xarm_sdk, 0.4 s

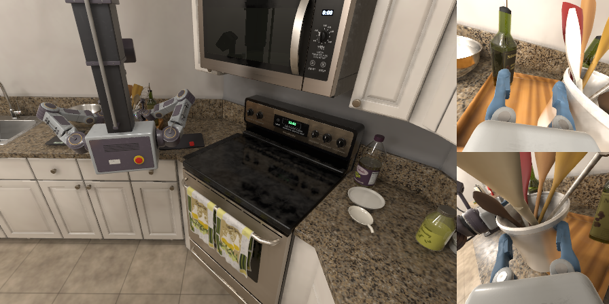R 465 19 201, 75 64 -14, 65 -76 -1, 72. L 542 168 199, 97 -22 -6, -22 -98 -2, 69. Base. Camera -1167 -293 794, 85 -17 -50, -19 -98 1
right.set_servo_cartesian([464.6, 19.3, 200.7, -176.2, -81.9, 36.5])
right.set_gripper_position(850)
left.set_servo_cartesian([542.0, 168.1, 199.0, -166.1, -86.4, -26.4])
left.set_gripper_position(820)
base.move(0.0, 0.0, 0.0)

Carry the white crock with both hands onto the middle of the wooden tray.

right.set_servo_cartesian([473.5, 21.9, 200.8, -176.3, -81.9, 36.6])
left.set_servo_cartesian([550.9, 170.7, 198.9, -165.9, -86.4, -26.5])
left.set_gripper_position(850)
base.move(0.0, -0.2, 0.0)
